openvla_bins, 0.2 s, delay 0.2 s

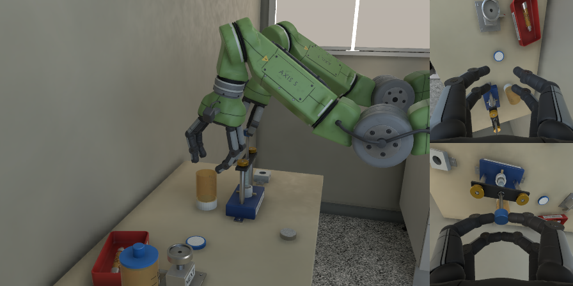R 70 -30 1056, -35 88 32, -8 31 -95, 17, tips 18 -16 131, 18 17 131, -18 5 130, -18 -6 130. L -8 35 853, -22 89 39, -89 -35 30, 40, tips 19 28 146, 18 -28 147, -18 -28 147, -18 28 146. Base. Camera 519, 0 -95 -31

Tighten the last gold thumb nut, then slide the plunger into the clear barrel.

128 138 131 128 128 128 5 128 128 128 128 128 128 128 128 128 128 128 128 128 128 128 128 128 128 81 128 128 128 128 128 128 128 128 128 128 128 128 128 128 128
